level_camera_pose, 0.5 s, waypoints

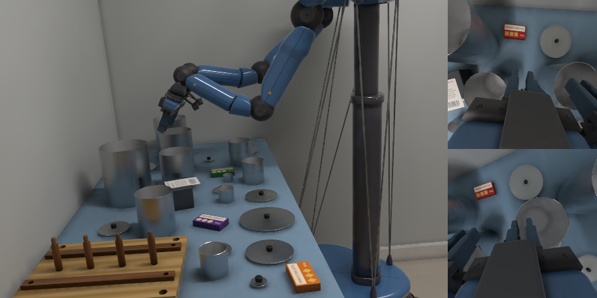R -255 355 1791, -46 89 7, 14 0 99, 18. L -271 356 1672, -46 88 6, 14 0 99, 18. Base. Camera 574, -2 27 96, 100 8 0
R436589698454589507514500599018 L432589668454588506514500599018 B500500500

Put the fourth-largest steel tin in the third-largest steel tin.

B502490529
